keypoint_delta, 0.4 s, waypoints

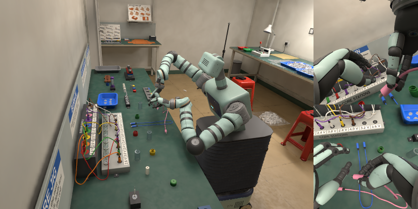R 32 615 1212, 32 69 -65, -79 58 22, 5, tips 13 29 104, 20 47 105, 5 47 105. L 0 594 1169, -72 62 30, 69 68 24, 21, tips 12 -22 105, 20 -56 106, 5 -56 105. Base. Camera 747, 2 45 89, 100 -5 0

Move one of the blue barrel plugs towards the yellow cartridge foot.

R491497513496502501504496499t501510497i499495498m499495497 L449500489550533496536533528t500500500i500500500m500500500 B500500500
